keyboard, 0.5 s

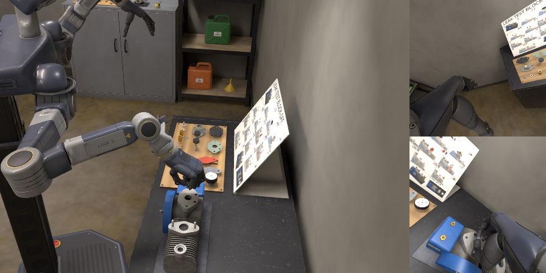R -16 731 851, 0 100 0, 100 0 -7, 0, tips 17 36 106, 19 54 108, 6 45 65, -10 41 59, -22 41 53. L -258 528 1593, 0 100 0, -95 0 -32, 96, tips 15 12 123, 21 -106 124, 4 -106 125, -13 -107 122, -28 -104 102. Base. Camera 887, 2 55 84, 100 -4 0

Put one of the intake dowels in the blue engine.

R> d8 r4 s2 ring 0 1 -1
